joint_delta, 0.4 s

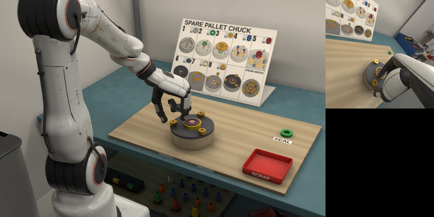R joints -16 -4 130 -62 55 83, 519 17 105, 1 1 -100, 65 -76 0, 22, tips 21 36 177, 22 97 178, 9 62 105, -14 57 94, -30 56 83. Torso joints 481. Base. Camera -450 -595 776, 72 49 -49, 53 -85 -6

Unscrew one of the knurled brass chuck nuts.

R478671298514883698499t500500500i500499500m500500500r500500500l500500501
